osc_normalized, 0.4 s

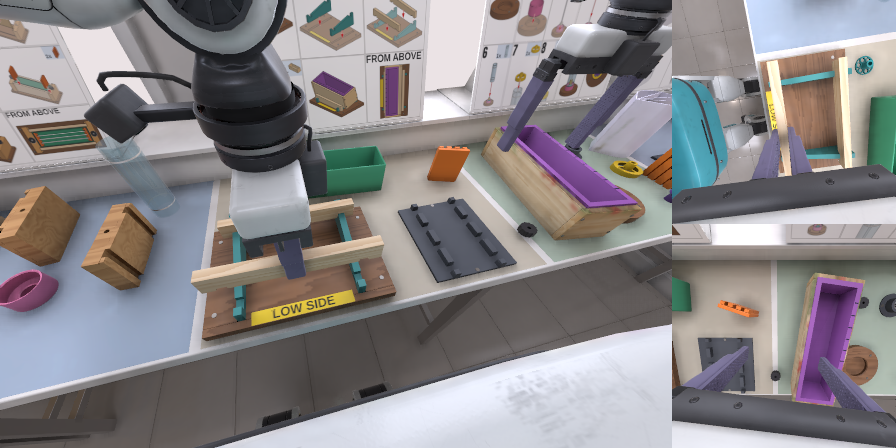R 448 -481 143, 0 0 -100, -13 -99 0, 128. L 311 0 115, 0 0 -100, 100 1 0, 15. Base. Head -13 50. Camera 145 -17 379, 63 -14 -77, -22 -97 0

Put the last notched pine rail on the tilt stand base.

[0.000, 0.000, 0.000, 0.000, 0.000, 0.000, -1.00, 0.000, 0.004, -0.270, 0.000, 0.000, 0.000, 1.00, 0.000, 0.000, 0.000, 0.000, 0.000]
